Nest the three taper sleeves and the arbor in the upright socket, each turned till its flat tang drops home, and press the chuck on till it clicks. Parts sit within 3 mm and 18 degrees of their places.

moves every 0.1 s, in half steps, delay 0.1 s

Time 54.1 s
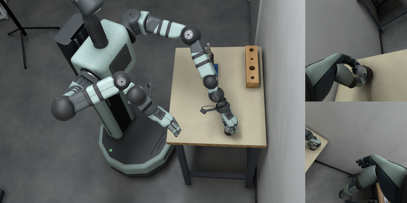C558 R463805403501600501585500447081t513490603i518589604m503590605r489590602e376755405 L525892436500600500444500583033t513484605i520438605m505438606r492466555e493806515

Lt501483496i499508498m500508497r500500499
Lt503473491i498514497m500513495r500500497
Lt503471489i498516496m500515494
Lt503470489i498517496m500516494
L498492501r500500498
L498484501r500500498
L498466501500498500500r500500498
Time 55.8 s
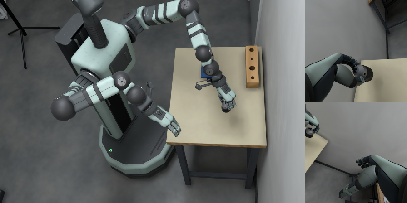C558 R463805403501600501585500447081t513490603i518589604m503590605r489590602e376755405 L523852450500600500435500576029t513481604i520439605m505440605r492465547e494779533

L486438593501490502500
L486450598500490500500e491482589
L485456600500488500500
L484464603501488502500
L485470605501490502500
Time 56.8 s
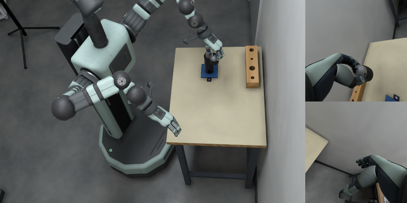C558 R463804404501600501585500447081t513490603i518589604m503590605r489590602e376755405 L516831503500600500421500562029t513481604i520439605m505440605r492465547e483775584

L484496599502492499500
L487496584501492502500
L490498566501494502500
L493498544
L494496527502498499500
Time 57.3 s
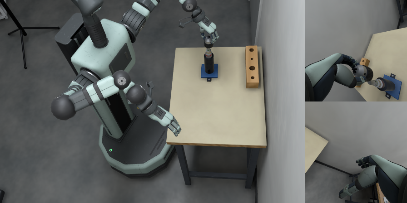C558 R463804404501600500585500447081t513490603i518589604m503590605r489590602e376755405 L513830528500600500417500556029t513481604i520439605m505440605r492465547e474790602

L495496513
L496496506
hold
hold
L496496500
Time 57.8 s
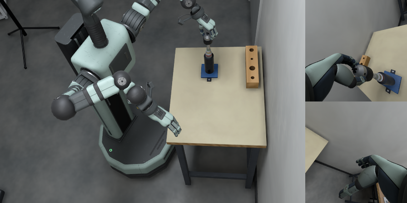C558 R463805404501600500585500447081t513490603i518589604m503590605r489590602e377755405 L513831532500600500416500555029t513481604i520439605m505440605r492465547e473794604

hold
hold
Lt502470489r500499500
hold
hold
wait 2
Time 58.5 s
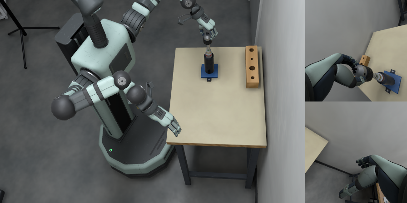C558 R463804404501600500585500447081t513490603i518589604m503590605r489590602e376755405 L513831532500600500416500555029t512481604i520439605m505440605r492464547e473794604

L495496498
hold
hold
hold
L499504498
L499514498497500499500
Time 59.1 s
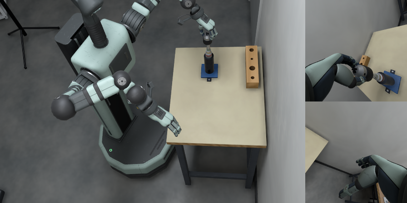C558 R463804404501600500585500447081t513490603i518589604m503590605r489590602e376755405 L512831532500600500416500555029t512481604i520439605m505440605r492464547e473794604

L499522498
L497526499
L496526500
L496520500
hold
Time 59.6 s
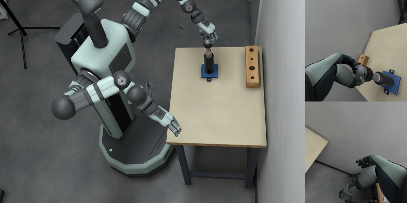C558 R463804404501600500585500447081t513490603i518589604m503590605r489590602e376755405 L513838531500600499416501555029t512481604i520439605m505440605r492464547e473798605

L496502502
hold
hold
L498510501
L498518501
L496524502
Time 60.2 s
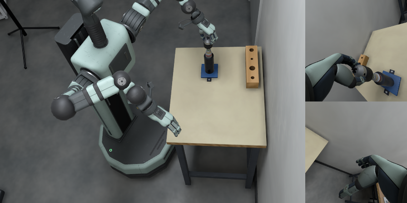C558 R463804404501600500585500447081t513490603i518589604m503590605r489590602e377755405 L513838531501600499416502555029t512481604i520439605m505440605r492464547e472799606

L496532502
L497538503
L498544505
hold
L497542508
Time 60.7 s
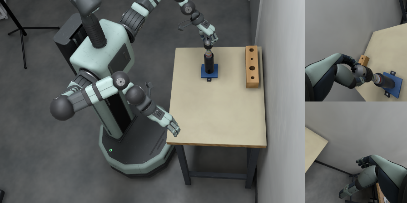C558 R462804403501600501585500447081t513490603i518589604m503590605r489590602e377755405 L513839530503600498416504555029t511482604i520440605m505440604r492464547e472800606

hold
L497542508
L497540508
L497530508
L497518508
L498504505
L498496505t503476493i499511497m500511497
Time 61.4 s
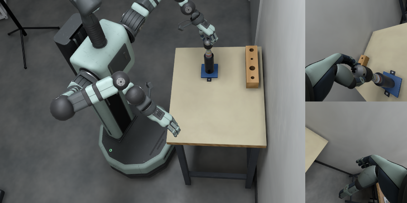C558 R463805403501600501585500447081t513490603i518589604m503590605r489590602e377755405 L513839531502600499416503555029t511482604i520440605m505440604r492464547e472799606

L495496504t501492498i500504499m500504499
L495496502t500500499i500499500m500500499
Lt500501500m500499499
hold
Lt500500501i500499500m500499500
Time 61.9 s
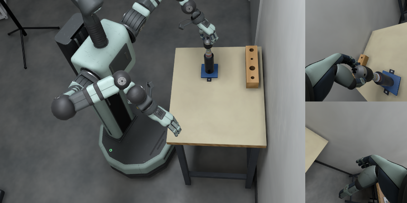C558 R463804404501600500585500447081t513490603i518589604m503590605r489590602e376755405 L513838531501600499416501555033t511484604i520438605m505439604r492464547e472799605

Lt500502500i500497500m500497500
Lt500506500i500493500m500493501r500501502
Lt501506500m500492501r500501504
Lm500495501r500501504
Lt501501500r500501505
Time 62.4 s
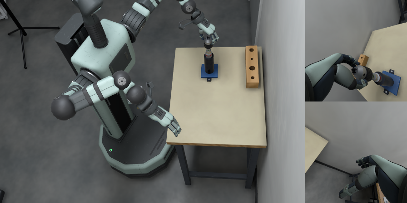C558 R463804404501600500585500447081t513490603i518589604m503590605r489590602e377755405 L513838531500600499416501555046t512490604i520432605m505432605r492465550e472798605

Lr500501504
L497496499r500501504
L496486500
L496472502
L497446497
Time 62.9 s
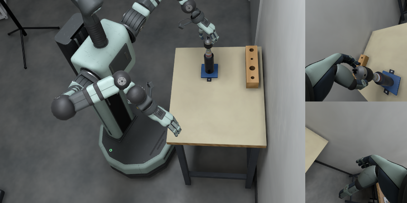C558 R463804404501600500585500447081t513490603i518589604m503590605r489590602e377755405 L513836531500600499416501555047t512490604i520431605m505431605r492466555e473798605

L492426492t500502500i500498500m500499500e498440486
L472428475t500505500i500495500m500495500
L452440456t500507500i500493500m500493500
L442456443
L442470443
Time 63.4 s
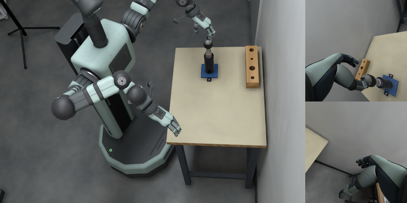C558 R463804404501600500585500447081t513490603i518589604m503590605r489590602e377755405 L506820525501600499416501555057t512495604i520426605m505425605r492466555e472783601

L455482457
L471490473
L487494490
L495498498
hold
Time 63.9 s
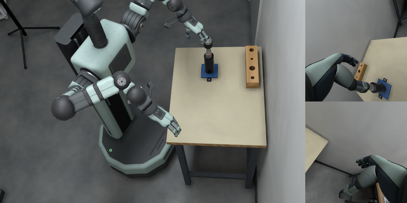C558 R463804404501600501585500447081t513490603i518589604m503590605r489590602e377755405 L498817516500600500416501555061t512497604i520424605m505424605r492466555e471770595

hold
hold
hold
hold
hold
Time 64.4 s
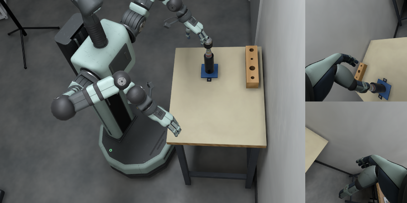C558 R463804404501600501585500447081t513490603i518589604m503590605r489590602e377755405 L498817516500600499416501555061t512497604i520424605m505424605r492466555e471770595

hold
hold
hold
hold
hold
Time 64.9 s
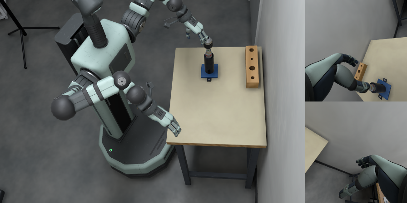C558 R463804404501600500585500447081t513490603i518589604m503590605r489590602e377755405 L498817516500600499416501555061t512497604i520424605m505424605r492466555e471770595

done
